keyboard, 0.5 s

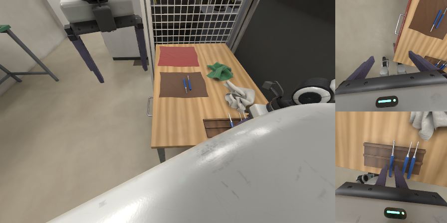R 317 454 227, -18 98 10, 98 18 2, 25. L -139 214 308, 0 100 0, 90 0 44, 128. Base. Head -26 54. Camera 1361, 0 81 58, 100 0 0

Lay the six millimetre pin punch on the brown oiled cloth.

R> a1 f14 w1
